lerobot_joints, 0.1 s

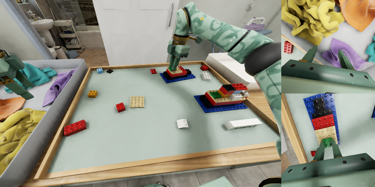R joints 112 42 -81 74 -136 129 75, 624 -305 85, 1 0 -100, -100 -2 -1, 25. L joints 122 53 -88 91 147 -130 21, 558 316 116, 0 0 -100, 91 41 0, 69. Torso joints 180. Base. Head -14 46. Camera 218 -20 352, 67 -17 -72, -25 -97 0
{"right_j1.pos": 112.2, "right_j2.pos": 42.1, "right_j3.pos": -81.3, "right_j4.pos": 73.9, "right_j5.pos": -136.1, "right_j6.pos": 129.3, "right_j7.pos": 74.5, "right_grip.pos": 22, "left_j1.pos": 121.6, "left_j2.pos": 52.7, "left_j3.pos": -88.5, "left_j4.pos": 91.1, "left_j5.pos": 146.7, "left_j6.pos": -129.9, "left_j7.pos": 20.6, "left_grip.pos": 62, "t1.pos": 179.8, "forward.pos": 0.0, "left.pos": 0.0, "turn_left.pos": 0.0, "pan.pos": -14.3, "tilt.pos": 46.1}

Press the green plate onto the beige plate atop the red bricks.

{"right_j1.pos": 110.8, "right_j2.pos": 42.0, "right_j3.pos": -81.2, "right_j4.pos": 73.6, "right_j5.pos": -135.8, "right_j6.pos": 128.5, "right_j7.pos": 74.8, "right_grip.pos": 0, "left_j1.pos": 121.6, "left_j2.pos": 52.5, "left_j3.pos": -88.5, "left_j4.pos": 90.8, "left_j5.pos": 146.7, "left_j6.pos": -130.0, "left_j7.pos": 20.6, "left_grip.pos": 62, "t1.pos": 179.3, "forward.pos": -0.1, "left.pos": 0.0, "turn_left.pos": 0.0, "pan.pos": -14.3, "tilt.pos": 46.1}
